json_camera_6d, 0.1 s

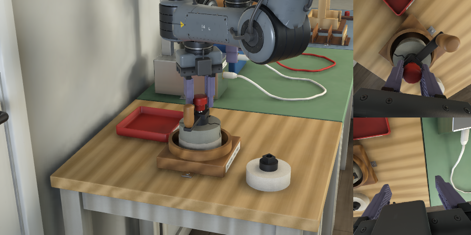R 157 -171 1530, 3 92 40, 34 -38 86, 94. L 52 -36 1343, 3 92 40, 97 -11 20, 36. Base. Camera 647, -3 -92 -40
{"right": {"position": [0.157, -0.171, 1.530], "rotation": [-0.942, -0.112, 0.317, 0.336, -0.384, 0.860], "gripper": 0.094}, "left": {"position": [0.052, -0.036, 1.343], "rotation": [-0.230, -0.382, 0.895, 0.973, -0.115, 0.201], "gripper": 0.036}, "base": [0.000, 0.000, 0.000]}

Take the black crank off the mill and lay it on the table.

{"right": {"position": [0.157, -0.171, 1.530], "rotation": [-0.942, -0.112, 0.317, 0.336, -0.384, 0.860], "gripper": 0.094}, "left": {"position": [0.052, -0.036, 1.342], "rotation": [-0.230, -0.382, 0.895, 0.973, -0.115, 0.201], "gripper": 0.000}, "base": [0.000, 0.000, 0.000]}
